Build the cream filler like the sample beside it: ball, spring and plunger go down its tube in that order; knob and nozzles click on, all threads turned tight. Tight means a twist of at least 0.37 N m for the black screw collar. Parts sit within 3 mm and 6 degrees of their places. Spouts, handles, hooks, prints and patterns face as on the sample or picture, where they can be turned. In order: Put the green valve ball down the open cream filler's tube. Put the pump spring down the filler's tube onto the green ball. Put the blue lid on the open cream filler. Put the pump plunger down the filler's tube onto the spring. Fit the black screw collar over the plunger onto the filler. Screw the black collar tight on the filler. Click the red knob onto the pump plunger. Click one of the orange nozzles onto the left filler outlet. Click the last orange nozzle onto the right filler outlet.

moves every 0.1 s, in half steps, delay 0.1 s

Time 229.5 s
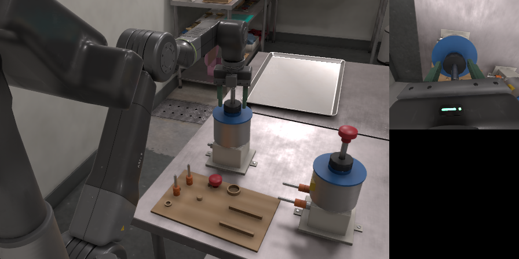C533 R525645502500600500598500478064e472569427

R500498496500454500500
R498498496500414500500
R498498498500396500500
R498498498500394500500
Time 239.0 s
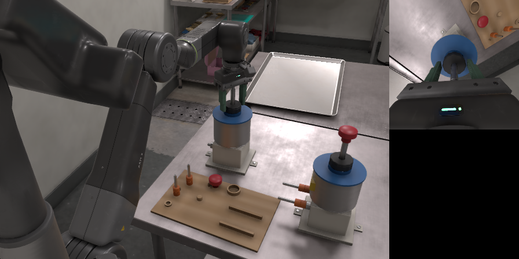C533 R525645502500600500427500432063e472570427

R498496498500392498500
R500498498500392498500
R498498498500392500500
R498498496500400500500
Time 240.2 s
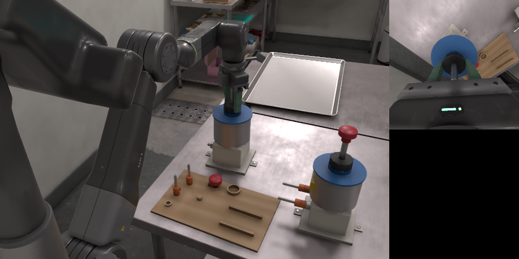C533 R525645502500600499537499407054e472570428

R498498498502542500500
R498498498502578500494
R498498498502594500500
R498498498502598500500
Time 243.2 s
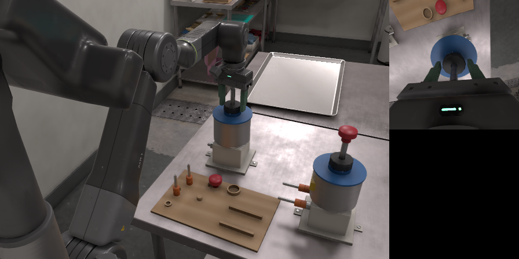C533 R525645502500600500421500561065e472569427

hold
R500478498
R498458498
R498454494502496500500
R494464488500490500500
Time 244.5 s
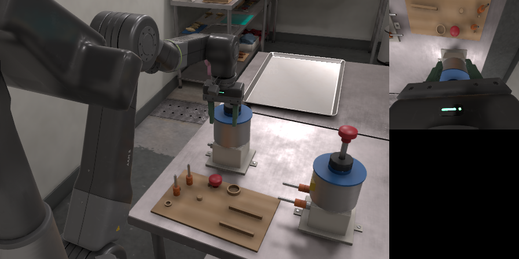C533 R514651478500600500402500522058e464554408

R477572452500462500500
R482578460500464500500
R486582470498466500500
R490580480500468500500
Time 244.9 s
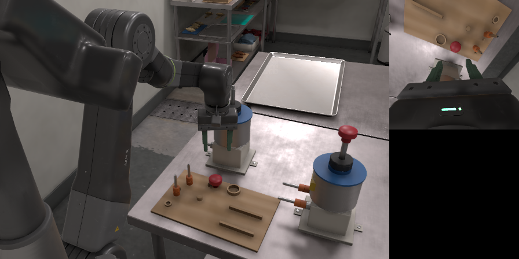C533 R510667468500600500400500494058e465555409

R494564488500476500500
R496544492500484498500
R496526496500490498500
R498514498500494500500
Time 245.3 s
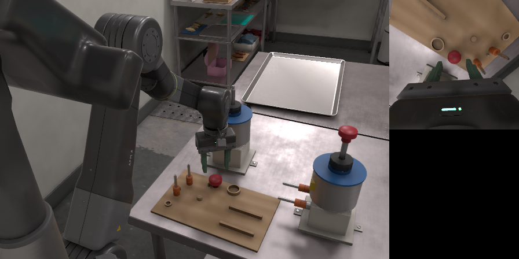C533 R509680466500600500403500477058e466558414

R500506498
hold
hold
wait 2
R498514500
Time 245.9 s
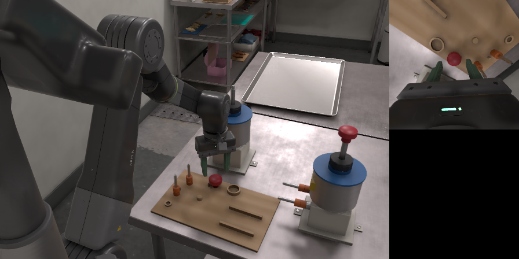C533 R509682466500600500403500476058e467559415

R498530500
R500536498
R500534498
R498526498
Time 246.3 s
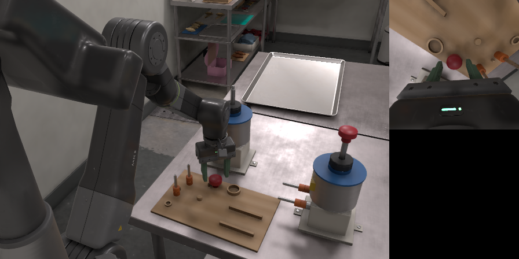C533 R509689466500600500403500476058e469562419

R498516498
R498508498
hold
hold
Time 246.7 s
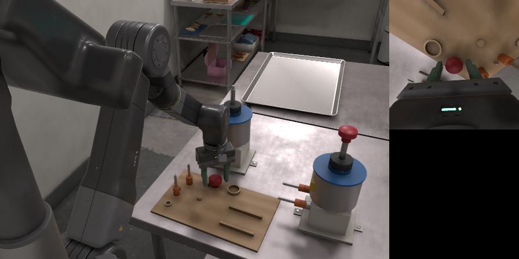C533 R509692466500600500403500476058e470563420

R500498498502500500473
hold
R498498498500500500500
R498498498
hold
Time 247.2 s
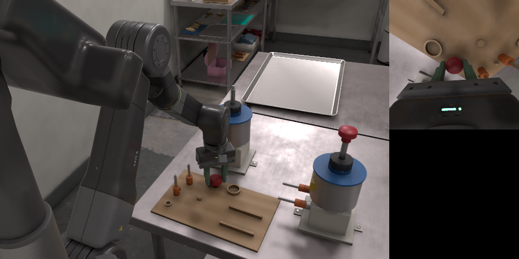C533 R509692466500600500403500476040e470563420

hold
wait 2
R498478498500498500500
R498454498500496500500
R498432498500490500500
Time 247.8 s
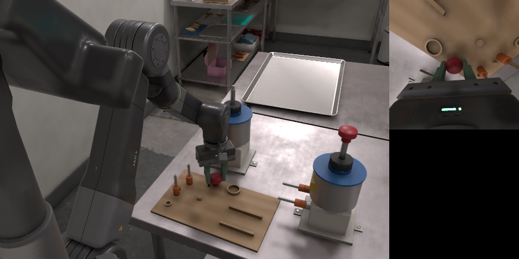C533 R509687466500600500403500474039e468561418

R500414498500482500500
R500402498500478500500
R498396498500476500500
R498394498500476500500
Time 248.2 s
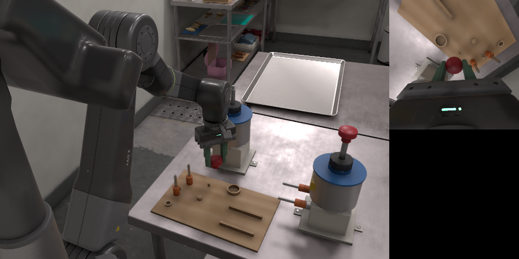C533 R509670466500600500408500462039e465555410

R500394500500476500500
R504394506500476500500
R508398518500474500500
R516408538500472500500
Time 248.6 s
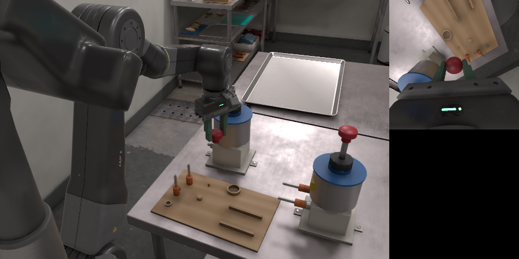C533 R510644468500600500418500443039e460549399

R525418556500472500500
R531430570500472500500
R533438576500474500500
R535442578500474500500
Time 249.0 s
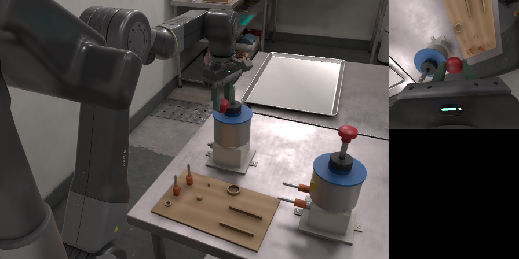C533 R517628483500600500432500427039e464554408

R535442576500474500500
R531450568502476498500
R527460558502480498500
R516482540500486500500
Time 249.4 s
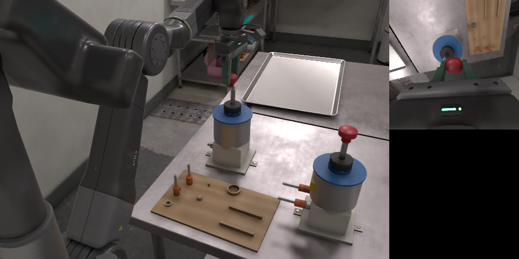C533 R524617498500600500446500416039e470565422

R510506524500492500500
R504514510502496500500
R500510500
hold
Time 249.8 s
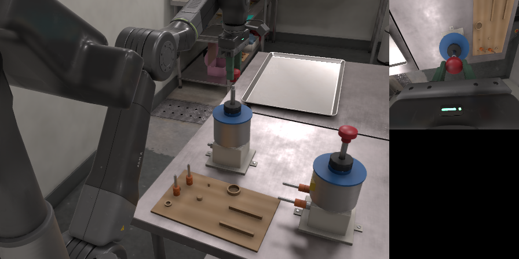C533 R525618502500600500450500414039e472568426

R498500498500500500500
hold
hold
R500510496
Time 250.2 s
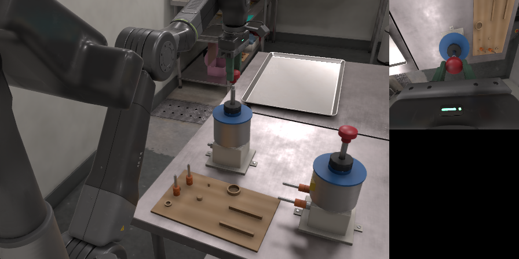C533 R525619502500600500450500413039e472568426

R500522496
R500524496
R498522498
R498524498
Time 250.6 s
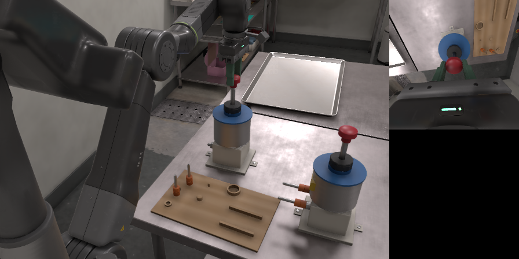C533 R525624502500600500450500414039e472568426

R498526498
R500530498
R500538498
R500540500
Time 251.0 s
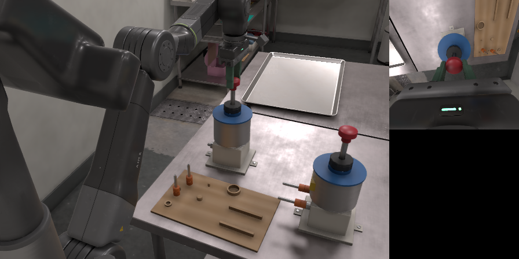C533 R525625501500600501450501413039e472568426

hold
hold
R500520500
R500500500
R500476500
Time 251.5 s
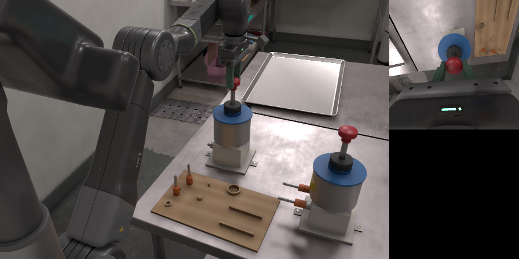C533 R525625502500600501450501413039e472568426

R498456496
R498458494
R498472496
R498486498
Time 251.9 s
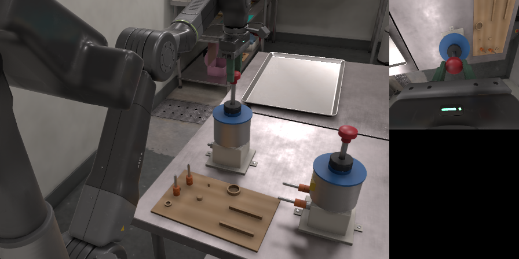C533 R525619502500600500450500414039e472569426

hold
hold
R498510496
R498528496
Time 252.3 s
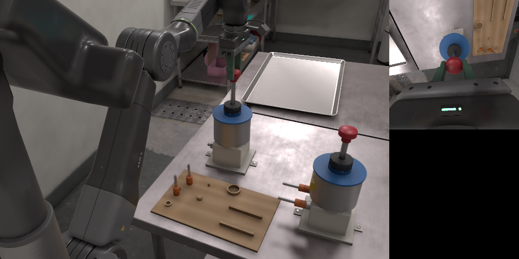C533 R525618502500600500450500414039e472568426

R498534498
R498526498500500500515
hold
hold
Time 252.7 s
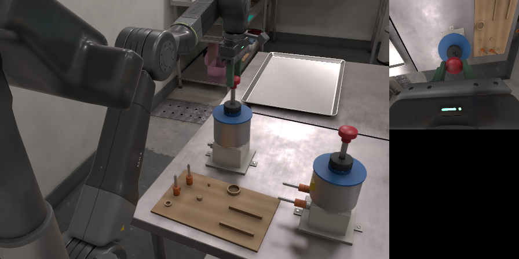C533 R525625502500600500450500414039e472568426

hold
hold
hold
hold
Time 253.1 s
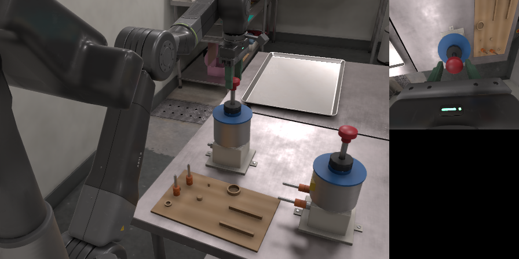C533 R525625502500600500450500413054e472568426

hold
R500478498
R498456498
R496440496502498502500
R492438492502498504500
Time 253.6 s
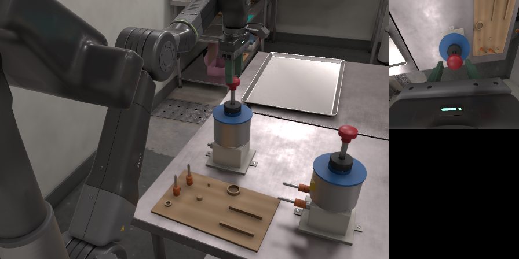C533 R525617502499600501450500413054e472568426

R482460480502498506500
R466488468504498506481
R445514453506498508500
R431534441506498510500
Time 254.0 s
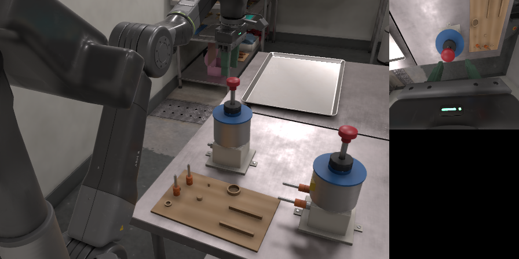C533 R518614496494600504452500412054e468561418

R427548437506498512500
R429558437506496514500
R433566441506496514500
R437574447506496514500
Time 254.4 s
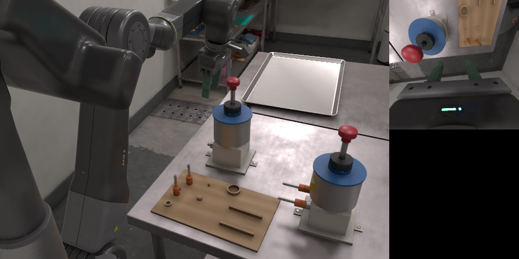C533 R505624484486599508453500411050e462552405

R443582455506496514500
R452590461506496512500
R460594466506498512500
R466598472506498514500
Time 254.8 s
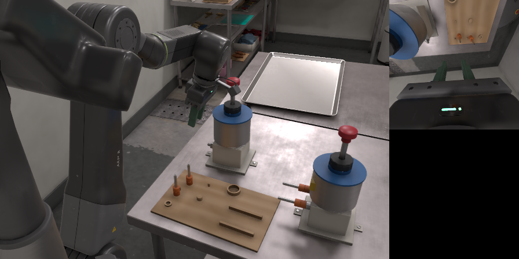C533 R494643474476596512456500410035e459549398

R476602480506496512500
R484604486506496510500
R488600492506498510500
R492590496506498510500
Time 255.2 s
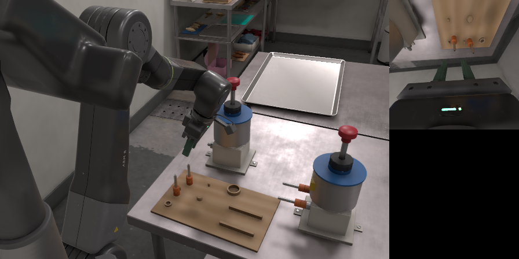C533 R489666471467593515458500409035e463552404

R496566498504498508500
R498544498
R498526498
R498514498502500502500
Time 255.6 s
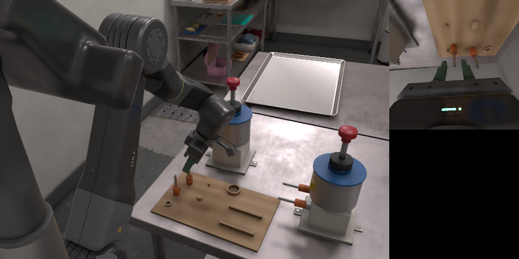C533 R488680471462591517459500409035e469557412

R498504498
R498500498500500500500
hold
hold
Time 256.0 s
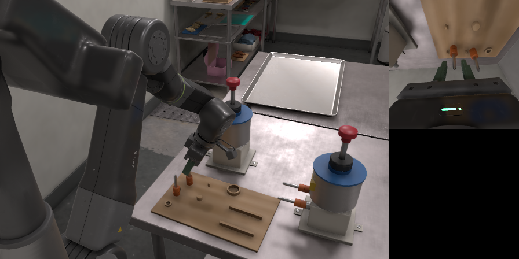C533 R488681471461591517459500409035e469558413

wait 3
R500500500
hold
hold
R498498498
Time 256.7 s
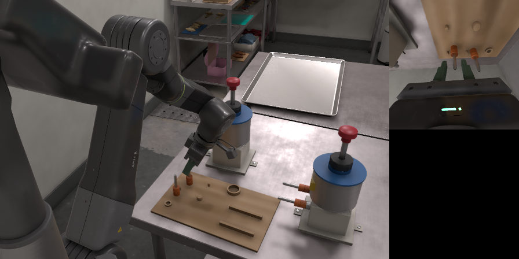C533 R488681471461591517459500409035e470559413

hold
R498500498
R498514496
R498530496
R500536498
R500534498
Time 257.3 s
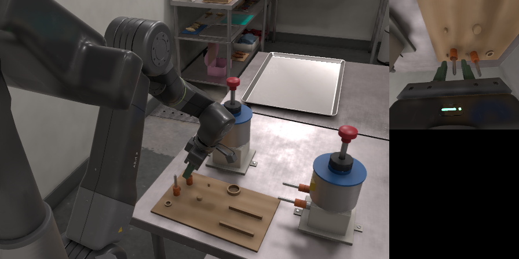C533 R488686471461591517459500409035e471560415

R498528498
R498518498
R498508498
hold
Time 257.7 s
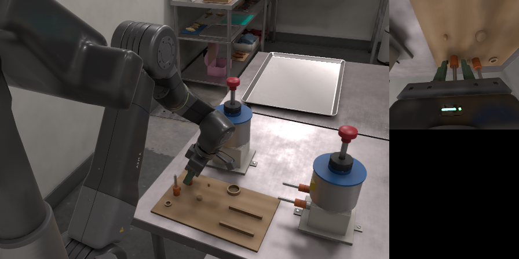C533 R488692471461591517459500409035e473563419

hold
R500498498500500500475
hold
hold
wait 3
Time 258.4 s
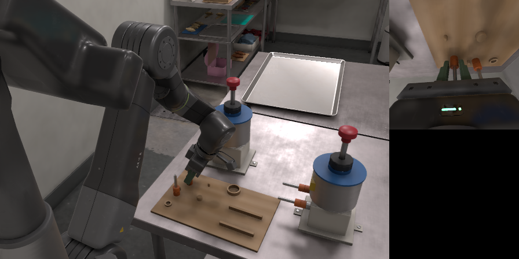C533 R488692471461591517459500409020e473563419

hold
hold
R498478498500500498500
R500458500498500494500
R500456504496500488500
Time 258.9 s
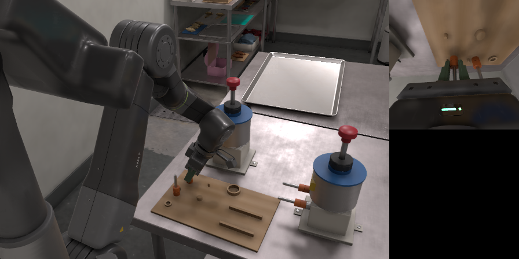C533 R488687471463591517459500409019e471561416

R502468514492500482500
R506482530488500476500
R509492544486500470500
R509496550486500466500
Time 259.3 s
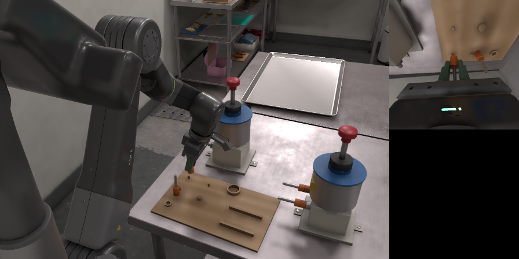C533 R490683477480598509459499409019e464560418

R509494550486500464500
R509492548486500466500
R509492548484500466500
R509492550484500466500
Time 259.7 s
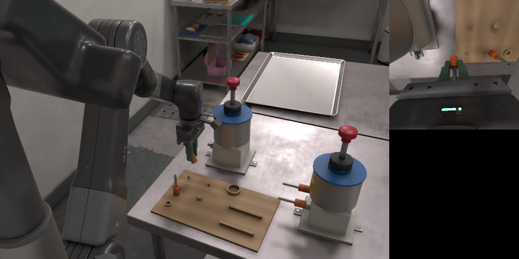C533 R492682487502600499459500409019e458562424

R507492550486500466500
R509490548486500464500
R509490546486500464500
R509490548486500466500
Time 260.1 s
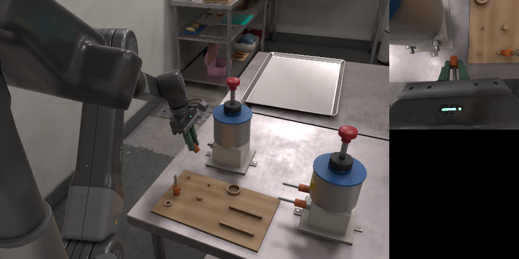C533 R494680500531594486459500409019e451572436

R509488548484500466500
R509488550484500466500
R509488548486500466500
R509490546486500466500
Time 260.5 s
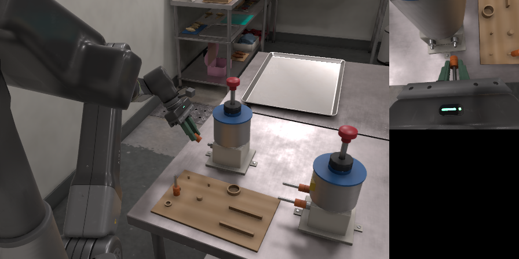C533 R495678510551583476459500409019e447582445

R510490542484498466500
R514496536484498466500
R520502526486500466500
R524510514486500466500
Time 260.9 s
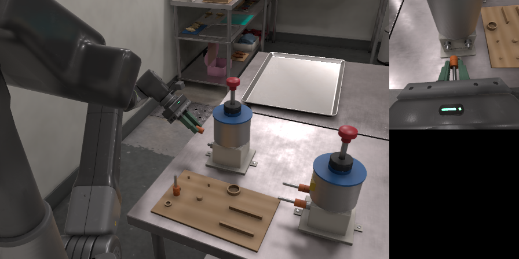C533 R498677519570564468459500409019e444597455

R526514506486500470500
R524514500490500478500
R518512494494500484500
R512508492496500490500
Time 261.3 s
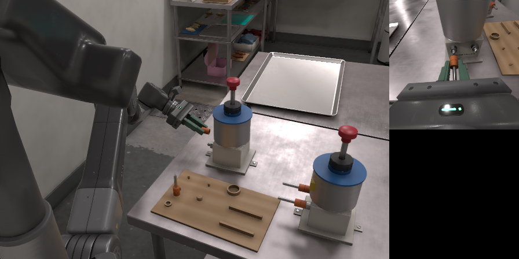C533 R503680521581546463459500409019e444611461

R508506494498500494500
hold
hold
hold
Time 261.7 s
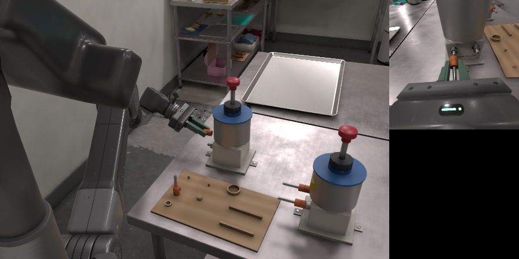C533 R505681520583542463459500409019e445614462

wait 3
R506498492500498500500
R514500486500496500500
R516498484
R516498488
R518498490
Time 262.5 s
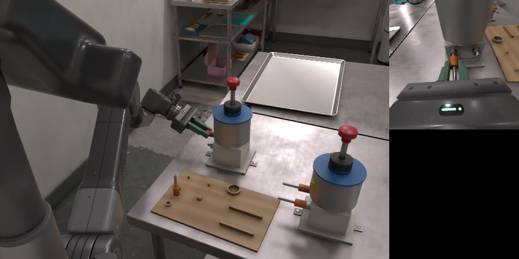C533 R508681518583542464460500408019e446611461

R522500488
R524502486
R530504484
R536506480
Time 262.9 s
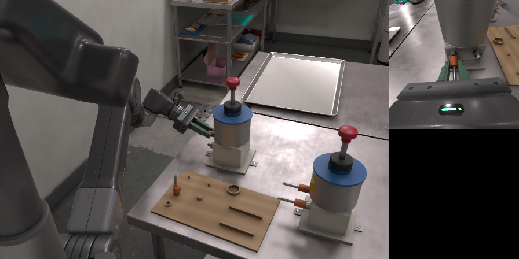C533 R509681518584542465461500408019e447610461

R538508480
hold
R534508482
hold
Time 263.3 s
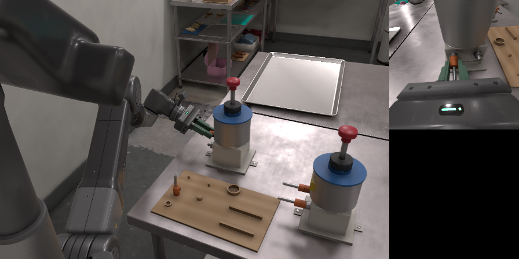C533 R510681517584542465461501408019e448609461

R534508480498502500500
R534508482
R524506486
R514504490
R508502492
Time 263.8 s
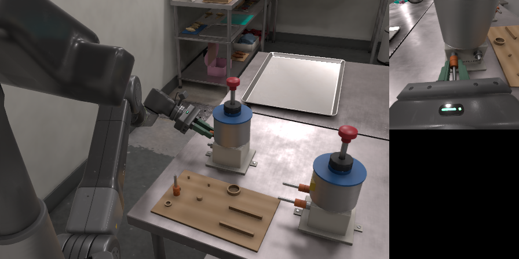C533 R510681517583543465461501408019e448609460

R504500494
R502500496
R500500496
hold
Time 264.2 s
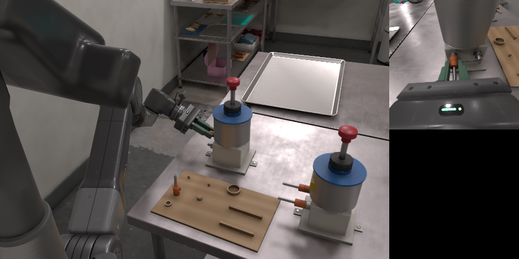C533 R510681517583543465461500408019e448610461

hold
R500498496500502500514
hold
hold
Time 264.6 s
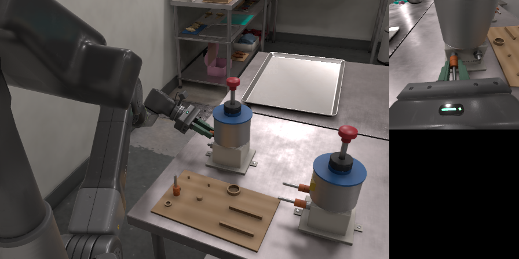C533 R510681517583543464460500408019e448610461

hold
R498498498
hold
hold
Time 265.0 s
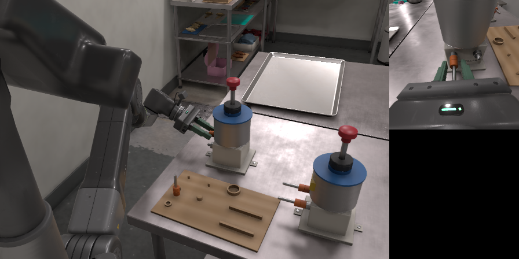C533 R510681517583543464460500408033e448610461

hold
R484490504
R470482510
R474476508
R486472500
R490460480504500506500
